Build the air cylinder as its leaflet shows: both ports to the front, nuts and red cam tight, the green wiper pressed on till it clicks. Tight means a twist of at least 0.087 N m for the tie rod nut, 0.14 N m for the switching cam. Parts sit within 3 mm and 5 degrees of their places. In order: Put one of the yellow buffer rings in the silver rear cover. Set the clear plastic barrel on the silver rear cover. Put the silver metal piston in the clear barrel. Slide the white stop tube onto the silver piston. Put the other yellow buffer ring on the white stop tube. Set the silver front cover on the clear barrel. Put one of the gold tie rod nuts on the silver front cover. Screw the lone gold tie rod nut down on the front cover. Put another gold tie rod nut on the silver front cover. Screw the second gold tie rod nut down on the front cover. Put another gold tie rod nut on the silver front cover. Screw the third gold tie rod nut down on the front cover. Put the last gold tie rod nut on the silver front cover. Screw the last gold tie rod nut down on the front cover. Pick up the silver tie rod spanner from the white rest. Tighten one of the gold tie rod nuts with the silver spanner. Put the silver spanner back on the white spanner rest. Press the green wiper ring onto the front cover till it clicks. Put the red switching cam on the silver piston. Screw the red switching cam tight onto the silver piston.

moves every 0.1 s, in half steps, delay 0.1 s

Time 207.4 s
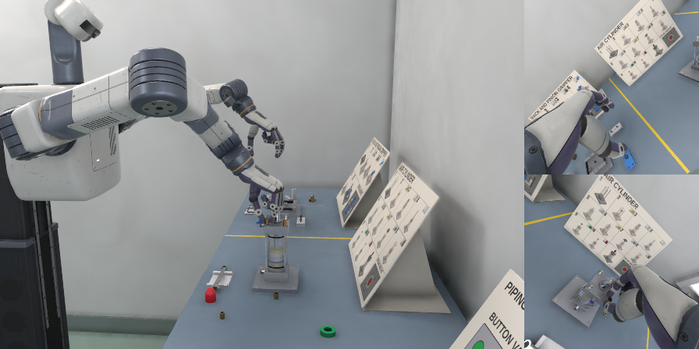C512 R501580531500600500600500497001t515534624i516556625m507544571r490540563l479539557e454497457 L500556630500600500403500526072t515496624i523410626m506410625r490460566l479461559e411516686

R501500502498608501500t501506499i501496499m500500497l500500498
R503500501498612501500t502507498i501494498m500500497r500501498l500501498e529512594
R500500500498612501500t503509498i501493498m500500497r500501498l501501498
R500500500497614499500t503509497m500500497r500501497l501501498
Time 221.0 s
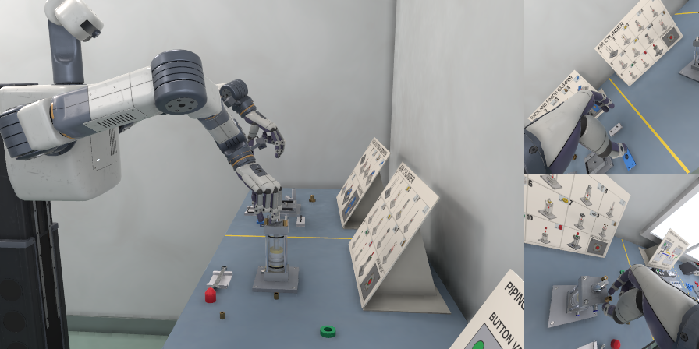C512 R501580531500600500587500452008t515530624i515563625m506543571r490541564l478539558e459496470 L500556630500600500404500526072t515496624i523410626m506410625r490460566l479461559e410516686

R500500500502394499500m500500502r500500502
R500498500502418499500m500500502
R500500500502444499500t500504500i500497500m500500502
R501500502502470499500
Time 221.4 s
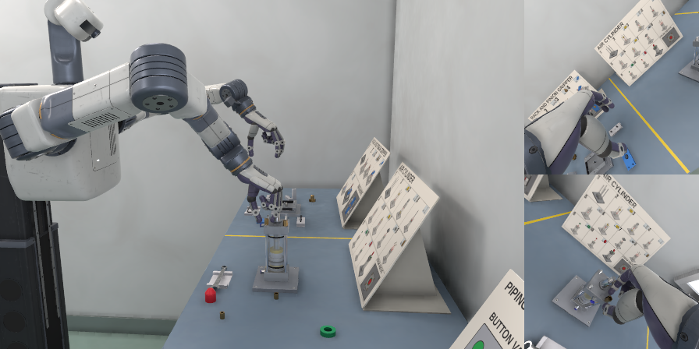C512 R500580531500600500600500503008t515530624i515563625m506543573r490541565l479539559e454496459 L500556630500600500403500526072t515496624i523410626m506410625r490460566l479461559e410516686

R501502502500484500500t500504500i500497500
R500500500500498500500t500504500i500496500e498494501
R500500500501506502500t500504500
R499500503500518500500t500501500i500499500
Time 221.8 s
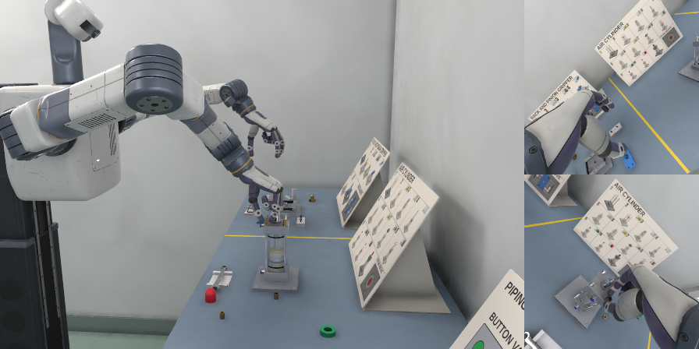C512 R501580531501600501599499512001t515535624i516559625m506543574r490541565l479539559e453496456 L500556630500600500403500526072t515496624i523410626m506410625r490460566l479461559e411516686

R501500502500534500500t501504499i501496499m500500499r500500499
R501500502500564500500t501507498i501493498m500500497r500500497l500500497e522500551
R503500501501592502500t501507497
R501500502498608501500t501509497i501493497m500500497r500500497l501500497e533508593
